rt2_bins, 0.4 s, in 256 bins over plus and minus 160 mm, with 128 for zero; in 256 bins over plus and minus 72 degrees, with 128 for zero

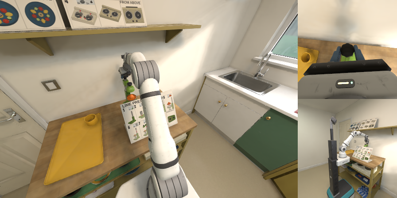R 816 -72 319, 57 10 -81, 18 -98 0, 41. Base. Camera -1 111 726, 69 -35 -63, -46 -89 0

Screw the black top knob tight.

0 128 128 127 128 128 77 170 128 128 128
